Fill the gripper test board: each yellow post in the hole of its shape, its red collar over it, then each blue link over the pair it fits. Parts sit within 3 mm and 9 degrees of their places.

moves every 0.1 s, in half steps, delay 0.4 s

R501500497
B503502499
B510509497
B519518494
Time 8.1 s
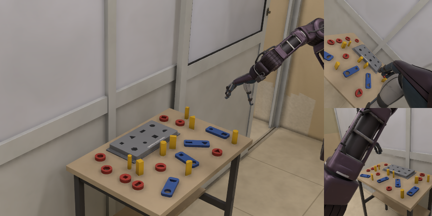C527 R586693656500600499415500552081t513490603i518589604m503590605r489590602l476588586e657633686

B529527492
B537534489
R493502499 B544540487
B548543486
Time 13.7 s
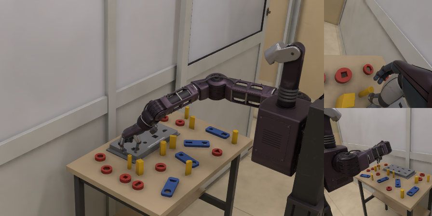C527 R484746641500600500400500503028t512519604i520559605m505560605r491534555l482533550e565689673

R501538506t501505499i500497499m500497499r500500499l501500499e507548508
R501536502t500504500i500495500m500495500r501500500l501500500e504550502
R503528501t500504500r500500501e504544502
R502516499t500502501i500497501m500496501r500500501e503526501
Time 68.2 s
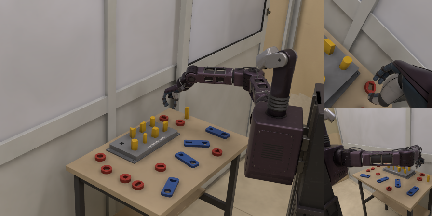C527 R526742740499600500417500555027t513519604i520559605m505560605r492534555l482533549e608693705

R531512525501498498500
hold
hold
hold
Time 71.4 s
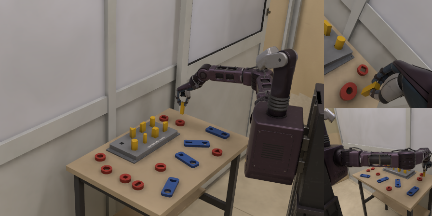C527 R536743746500600500414500551011t512527604i521549605m505551605r492534552l483533548e616692705

R403474396500506500500
R403486396500506500500
R401496394500508500500r499501499l500501499e396488475
R400498393500508500500e393486467
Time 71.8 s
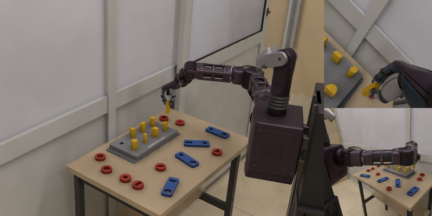C527 R518734728500600500417500556010t513527604i520549606m506551605r492534550l482533545e605692705

R402496393500508500500e389482456
R401498392500506500500
R409512401499506502500r500501499l500501499
R422542413500506500500
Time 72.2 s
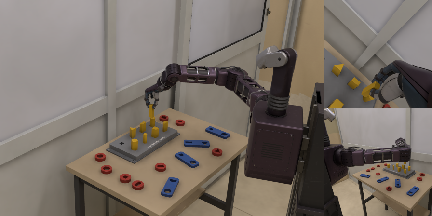C527 R500731709500600499419501559010t513527604i520549606m506551605r492534548l482534544e586692702

R442560433
R460564454502502501500
R477548475500502503500e476492479
R492526488e485480490
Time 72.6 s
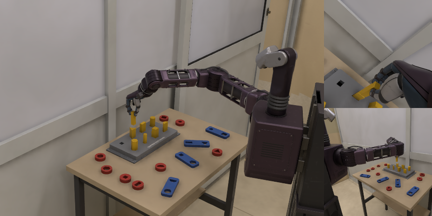C527 R481732690500600499422501563010t513527604i520549606m506551605r491535548l482535543e566690693

hold
hold
R503498500
R503500500
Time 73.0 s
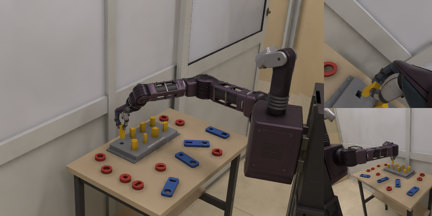C527 R472743680501600499423501564010t513527604i520549606m506551605r491535547l482535543e556694685

R506508500500504503500
R507516498500506506500
R507520498
R504516498500502503500
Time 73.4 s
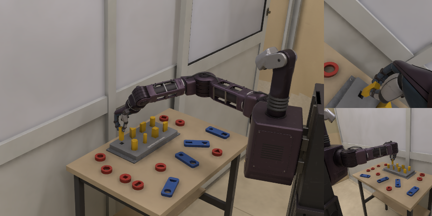C527 R472744680500600499424501565010t513527604i520549606m506551605r491535547l482535543e555692684

R501514498
R501514498
R501518496
R500520497
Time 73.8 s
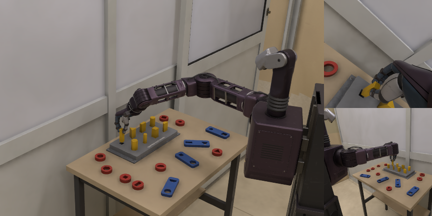C527 R473746680498600499426499567010t513527604i520549606m506551605r491535547l482535543e556693685

R501520498
R501516498
hold
hold
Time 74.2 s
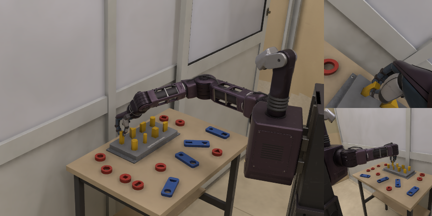C527 R473749680497600499426499567010t513527604i520549606m506551605r491535547l482535543e556695685

hold
R501500498
Rt502511497i499494498m499495498r500501500
Rt501504499i500498499m500498499r500501500
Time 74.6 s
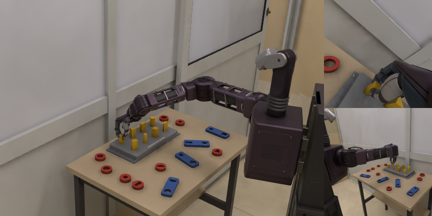C527 R473753680497600499426499567010t513527604i520549606m506551605r491535547l482535543e556697685

R501498498t500499500i500501500m500501500r500499500
R501496498t500497500i500503500m500503500r500499500
R501490496t500495500i500505500m500505500
R499474483500498500500t500494500i500508500m500506500r500499503l500499503
R494462465500492500500
R483472429501484498500t500486500i500515500m500514500r500499506l501498505
R474494397501478498500t500485500i500516500m500516500l500499502e462494461
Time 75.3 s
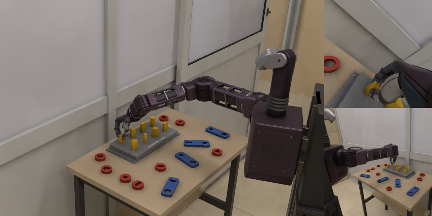C527 R473752680497600499426499567015t513525605i520552606m505553605r492535547l482535542e556697685

R468516373501472498500r500500502l500500501e453504448
R466524366501470498500r500500502l500500501e446510437
R469532369503472497500e449516431
R472532380501474498500r500500502
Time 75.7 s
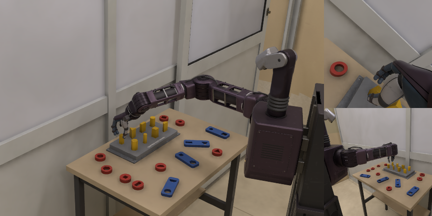C527 R471748672498600499422499562038t513514605i520565606m506564606r492534552l482533547e554695683

R478532401501478498500l500500501
R483528429500484500500l500500501
R492518461l500500501
Rl501500501
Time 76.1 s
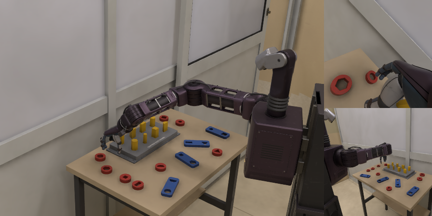C527 R464753648500600500412500547055t513505605i520573606m506573605r492534554l482533548e545696672

hold
hold
Rl500500501
hold
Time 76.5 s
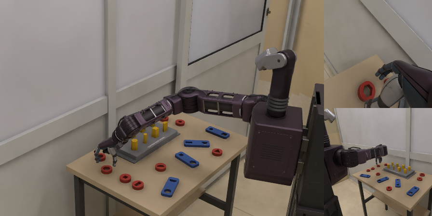C527 R461758636500600500408500539056t513505605i520574606m506573605r492534555l482533549e540700663

hold
hold
R503498500
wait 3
R501510496
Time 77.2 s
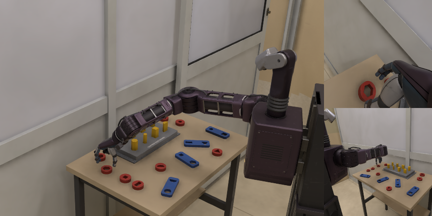C527 R461758637500600500408500539056t513505605i520574606m506573605r492534555l482533550e540700663

R501522493501498498500t500501500i500499500m500499500
R504532493t500504500i499500500m500498500l500500499
R502532494i500498500m500495500l500499500
R503524497t500504500i500497500m500495500
R501514498t500504500m500495500
